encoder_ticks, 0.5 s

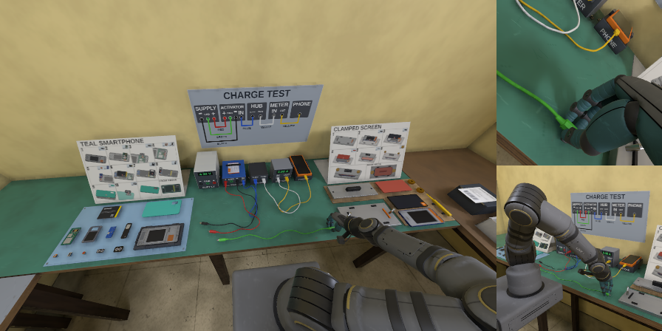R joints -58 -43 -116 134 -21 10 -52, 306 -235 12, 0 0 -100, 100 1 0, 6, tips 13 30 104, 21 48 105, 4 48 105. Torso joints 513. Base. Head -6 44. Camera 20 150 689, 72 -7 -69, -10 -99 0
1389,1554,729,3576,1813,2164,1462,6,13,30,104,21,48,105,4,48,105,513,0,0,2048,1982,2549

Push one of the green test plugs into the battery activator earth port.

1468,1580,836,3585,1836,2232,1462,0,16,56,92,18,37,100,4,36,99,513,0,0,2048,1983,2549
